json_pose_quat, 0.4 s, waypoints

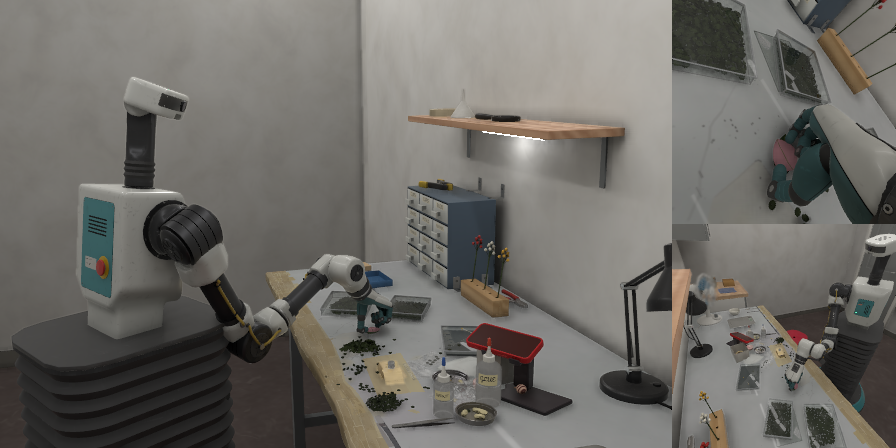R 601 -170 1, 0 0 -100, 100 -3 0, 18, tips 17 23 107, 17 69 108, 6 43 70, -10 41 62, -22 40 55. Camera -672 -1320 656, 69 69 -20, 70 -71 -3
{"arm": {"position": [0.601, -0.170, 0.001], "rotation": [0.000, -0.717, -0.697, 0.002], "gripper": 0.018, "thumb": [0.017, 0.023, 0.107], "index": [0.017, 0.069, 0.108], "middle": [0.006, 0.043, 0.070], "ring": [-0.010, 0.041, 0.062], "little": [-0.022, 0.040, 0.055]}}

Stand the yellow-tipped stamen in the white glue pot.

{"arm": {"rotation": [0.001, -0.718, -0.696, 0.002], "gripper": 0.022, "thumb": [0.017, 0.020, 0.107], "index": [0.017, 0.073, 0.108], "middle": [0.006, 0.043, 0.074], "ring": [-0.010, 0.041, 0.066], "little": [-0.021, 0.039, 0.060]}}
